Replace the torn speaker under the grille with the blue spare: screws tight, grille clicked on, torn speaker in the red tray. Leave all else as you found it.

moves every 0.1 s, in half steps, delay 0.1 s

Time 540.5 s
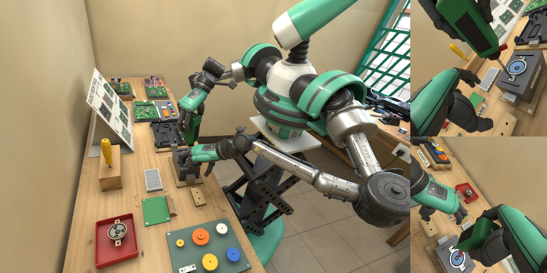C534 R493597408502600496435498424036t514519624i524569625m507570624r490543556l478542551e496589503 L501625385480598505595521475075t515496624i524407626m506405625r490460566l478461560e602579326

R499494498500478500500 L500500500t500499500i500499500m501500500
R501492497500484500500 Lt500493500i500499500m501500500r500500499l501500499
R502488499500490500500t508538486i498481494 Lt500499500i500502500m500502500r499500500l501500500
R502486499500492500500 Lt500494500m500504500r500500499l500500499
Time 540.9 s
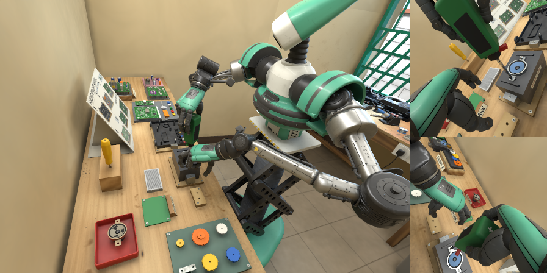C534 R492597408503600497449499414036t520519624i523570625m506569624r490543556l478542551e496589505 L501625385480598505595521475069t515493624i524409626m507409625r490460566l479461559e602579326

R502484499498492501500 Lt500502500m500502500r500500501l500500501
R502482499498494501500t505538486m499485494
R503478501500496500500 Lt500504500
R500472506500502500500t498537487i499481494
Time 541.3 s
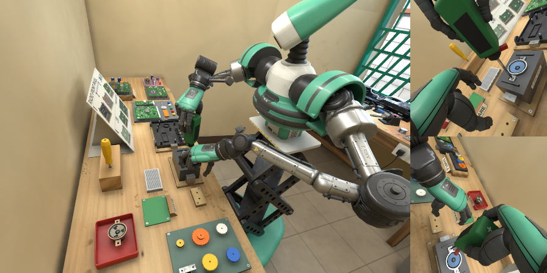C534 R492596408502600496454498411035t523519624i523571625m505568624r490543556l478542551e496589506 L501625385480598505595521475068t515494625i524411626m507411625r490460566l479461560e602579326

R497482519500512500500 Ll500500499
R489490531499522498500
R483498544501528497500
R482502551502532499500
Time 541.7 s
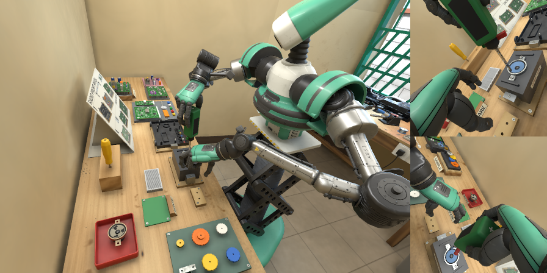C534 R491592412502600496445498417035t519519624i524571625m505569625r490543556l478542551e495587507 L501625385480598505595521475069t515495625i524411626m507411625r490460567l479461559e602578326

R482500551500534500500
R483500544500530500500
R487500536502524499500
R492500523502516499500
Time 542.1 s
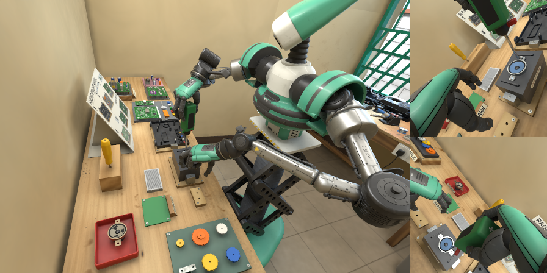C534 R487593423502600496427498432035t519519624i524571625m505569625r490543556l478542551e496587515 L501625385480598505595521475069t515495625i524411626m507411625r490460567l479461559e602579326

hold
Rt502536487m500484493
hold
hold
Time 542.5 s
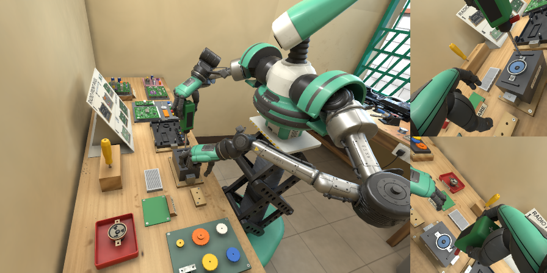C534 R486593425502600496424499435035t519519624i524571625m505569625r490543556l478542551e497587517 L501625385480598505595521475069t515495625i524411626m507411625r490460567l479461559e602579326

R501498502501500502500
R500500504500500504500t503537487i497480494
R502502504500500504500
R501500502
hold
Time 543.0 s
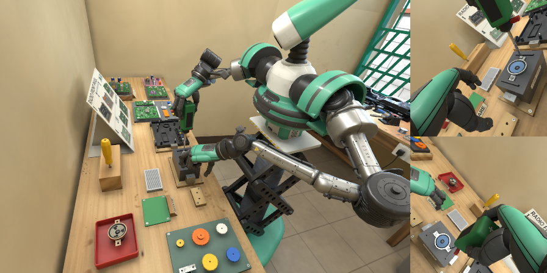C534 R486594425499600496424497435035t521519624i522571625m505569624r490543556l478542551e497587517 L501625385480598505595521475069t515495625i524411626m507411625r490460567l479461559e602579326

hold
R502498499
R502504499
R502510499
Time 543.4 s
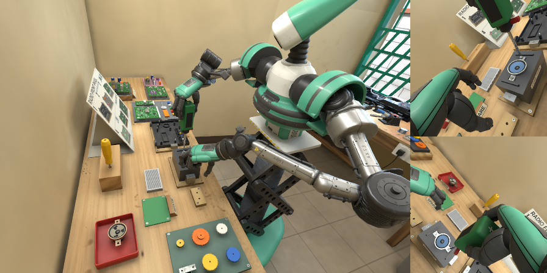C534 R486594425499600496424497435035t521519624i522571625m505568624r490543556l478542551e497587517 L501625385480598505595521475069t515495625i524411626m507411625r490460567l479461559e602579326

R500512500
R500512500e501498508
R500512500
R500516500
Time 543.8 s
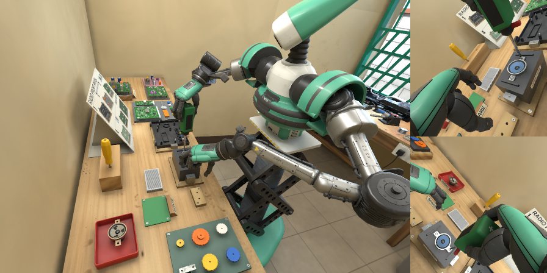C534 R486596425499600496424496435035t521519624i522571625m505568624r490543556l478542551e498588518 L501625385480598505595521475069t515495625i524411626m507411625r490460567l479461559e602579326

R500516500
hold
hold
hold
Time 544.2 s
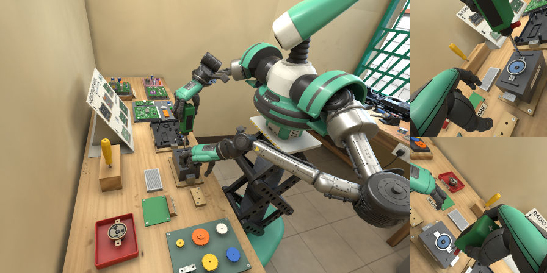C534 R486596425499600496424496435035t522520624i522571625m505568624r490543556l478542551e498588519 L501625385480598505595521475069t515495625i524411626m507411625r490460567l479461559e602579326

hold
hold
hold
hold
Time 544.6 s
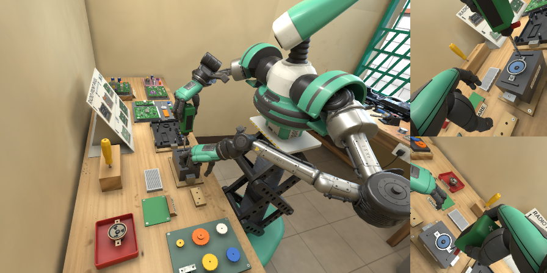C534 R486596425499600496424496435035t522520624i522571625m505568624r490543556l478542551e498588519 L501625385480598505595521475069t515495625i524411626m507411625r490460567l479461559e602579326

R499514503
hold
hold
hold
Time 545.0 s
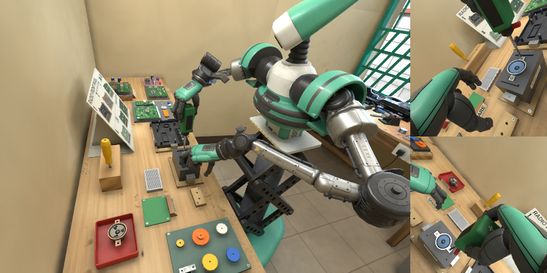C534 R486597425499600496424496435035t522519624i522571625m505568624r490543556l478542551e498588519 L501625385480598505595521475069t515495625i524411626m507411625r490460567l479461559e602579326

R500514500
hold
hold
R499514503t500536488m500486495
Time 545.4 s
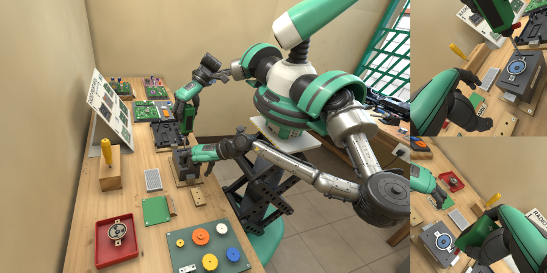C534 R486597425499600496424496435035t522519624i522571625m505568624r490543556l478542551e498588519 L501625385480598505595521475069t515495625i524411626m507411625r490460567l479461559e602579326

hold
hold
hold
hold
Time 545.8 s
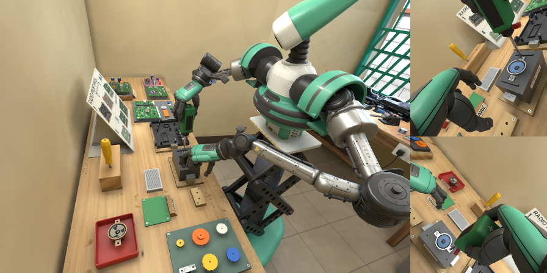C534 R486597425499600496424496435035t522519624i522571625m505568624r490543556l478542551e498588519 L501625385480598505595521475069t515495625i524411626m507411625r490460567l479461559e602579326

hold
hold
hold
hold
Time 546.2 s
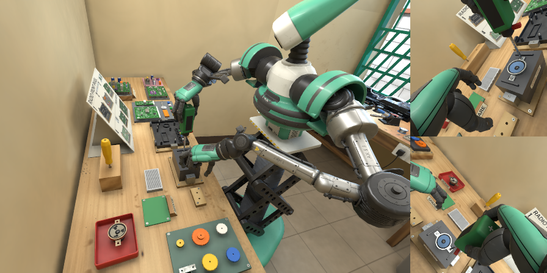C534 R486597425499600496424496435035t522519624i522571625m505568624r490543556l478542551e498588519 L501625385480598505595521475069t515495625i524411626m507411625r490460567l479461559e602579326

R500514500
hold
hold
hold
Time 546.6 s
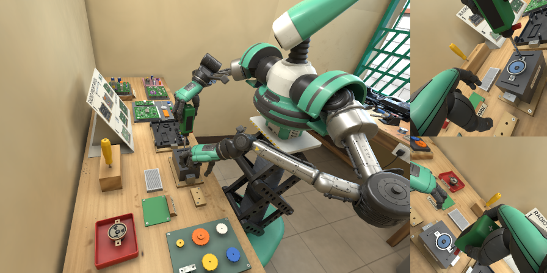C534 R486597425499600496424496435035t522520624i522571625m505568624r490543556l478542551e498588519 L501625385480598505595521475069t515495625i524411626m507411625r490460567l479461559e602579326

hold
Rt499536488
R499512503
Rt503536488i499480494m500483494
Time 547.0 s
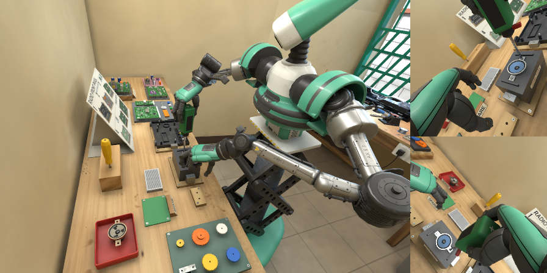C534 R486597425499600496424496435036t515520624i523571625m505571625r490543556l478542551e498588519 L501625385480598505595521475069t515495625i524411626m507411625r490460567l479461559e602579326

Rt510536488m500481493
hold
R500514504t515537487i497483495m498480492
R499514503
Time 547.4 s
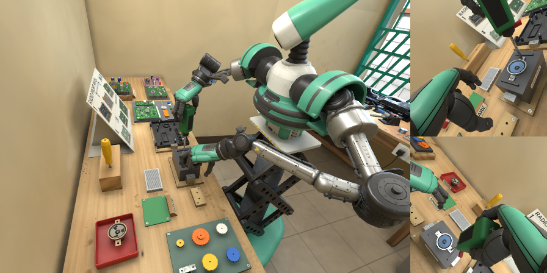C534 R486597425500600495425497434035t511520624i524569625m508571625r489544556l478542551e498588519 L501625385480598505595521475069t515495625i524411626m507411625r490460567l479461559e602579326

Rt517537487
hold
Rt518538486
R499514503503504501500
R499510503501494502500
R498506501503482501500
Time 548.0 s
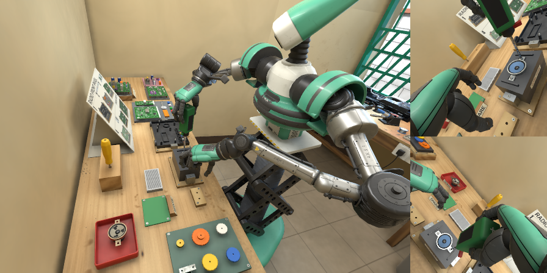C534 R486597425499600495426496432036t513519624i524569625m507571625r490543556l478542551e498588520 L501625385480598505595521475069t515495625i524411626m507411625r490460567l479461559e602579326

R498504501502476499500t518538486i497482494
R498500501500474500500
R500496500500478500500
R502492499500482500500
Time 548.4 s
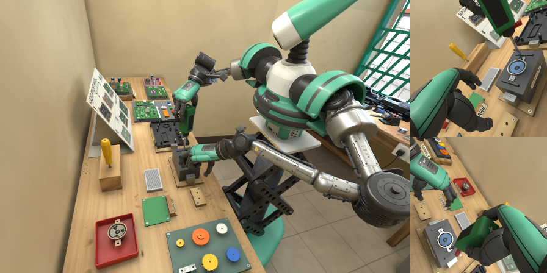C534 R486597425500600496442497419036t520519624i524570625m506569625r490543556l478542551e499588523 L501625385480598505595521475069t515495625i524411626m507411625r490460567l479461559e602579326

R501490497500486500500i497480494m499484494
R501486497500490500500
R502484499498492501500
R502482499498492501500
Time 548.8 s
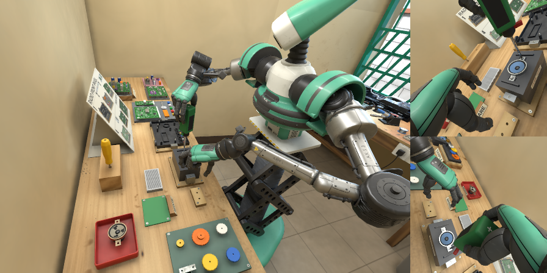C534 R486597425500600497452497412035t524519624i522570625m506568625r490543556l478542551e499587523 L501625385480598505595521475069t515495625i524411626m507411625r490460567l479461559e602579326

R502480499
R500476500498498501500t494537487i499481494
R490468497498502501500
R475468497502508499500
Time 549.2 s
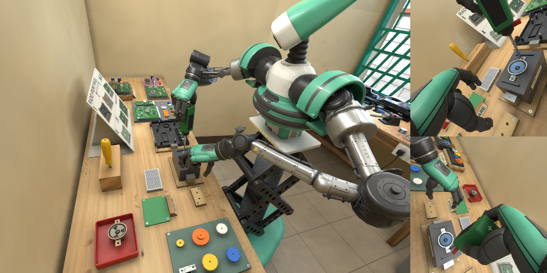C534 R485594424499600495456495411035t524520624i522571625m505568625r490543556l478542551e499587524 L501625385480598505595521475069t515495625i524411626m507411625r490460567l479461559e602579326

R447490492502516499500
R421500487499522498500t500536487m500484493
R410502485500524500500
R408500486500524500500
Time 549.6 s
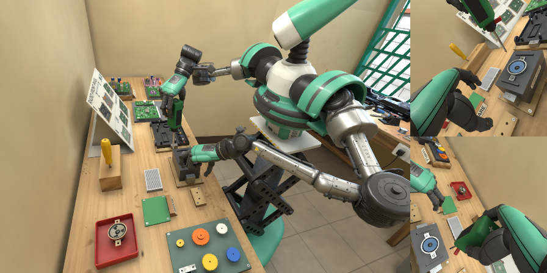C534 R472592422500600496444496417035t521520624i522571625m506569625r490543556l478542551e497585519 L501625385480598505595521476069t515495625i524411626m507411625r490460567l479461559e602579326

R408498486500526500500t502536487
R407498484501526502500 L498500501500498500500
R405498485499526503500 L479504507498490496500
R405500485499526503500 L457510511500480494500
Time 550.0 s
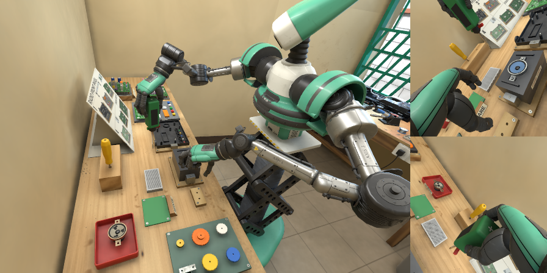C534 R452592419499600496430497429035t522520624i522571625m506568625r490543556l478542551e494582511 L500625385480598505595520477069t515495625i524411626m507411625r490460567l479461559e602579326

R403502486500524500500e487476458 L442514517501472491500
R405500485500524500500t502537487 L436516518500468489500e414544533
R410500487499524503500 L432516519500466489500
R419502488499522503500 L432514519501466491500
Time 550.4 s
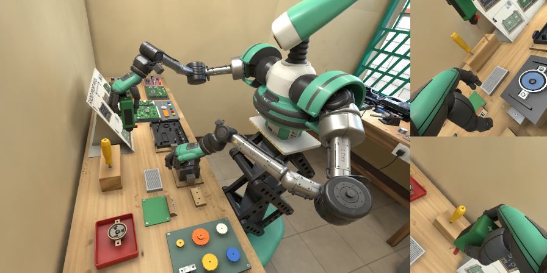C534 R431592416500600496418497443035t523520624i522571625m506568625r490543556l478542551e491577501 L487629388487599502599513498069t515495625i524411626m507411625r490460567l479461559e586588331

R429506490 L435516520499466492500
R440508490 L437518520498466490500
R454508493 L439524519500466489500
R468506496 L442530517501468491500
